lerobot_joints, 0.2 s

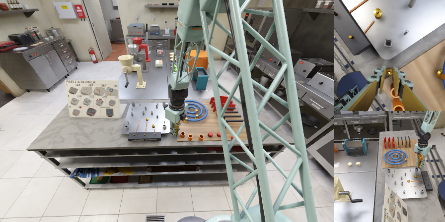R joints -13 36 128 -1 16 -34, 608 136 35, 0 0 -100, 74 -67 0, 20. Torso joints 169. Camera 64 208 726, 74 -2 -67, -3 -100 0
{"j1.pos": -13.4, "j2.pos": 36.4, "j3.pos": 127.8, "j4.pos": -0.5, "j5.pos": 15.7, "j6.pos": -34.1, "grip.pos": 12, "t1.pos": 169.0}

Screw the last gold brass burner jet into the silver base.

{"j1.pos": -13.4, "j2.pos": 33.8, "j3.pos": 127.4, "j4.pos": -0.5, "j5.pos": 18.7, "j6.pos": -34.1, "grip.pos": 0, "t1.pos": 169.1}
